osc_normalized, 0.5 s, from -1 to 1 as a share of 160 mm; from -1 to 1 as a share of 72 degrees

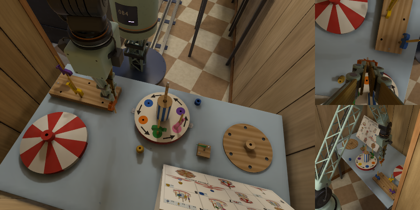R 714 156 215, 0 -2 -100, -100 -3 0, 6. Camera 994 367 733, -48 -8 -88, -25 97 5

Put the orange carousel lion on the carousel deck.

[-0.094, 0.593, -0.105, 0.002, -0.004, 0.345, 1.00]
